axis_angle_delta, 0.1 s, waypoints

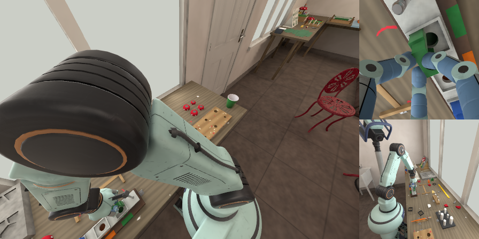R 253 323 98, 1 -1 -100, -52 85 -1, 6, tips 0 -11 147, 8 5 147, -11 6 147. Base. Camera 24 155 725, 44 -45 -78, -72 -70 0

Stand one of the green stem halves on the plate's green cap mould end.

position: 0.0 0.0 0.0; gripper: 0.5; thumb: 0.0 0.0 -0.1; index: -0.1 0.0 0.0; middle: 0.1 0.0 0.0
base: 0.0 0.0 0.0
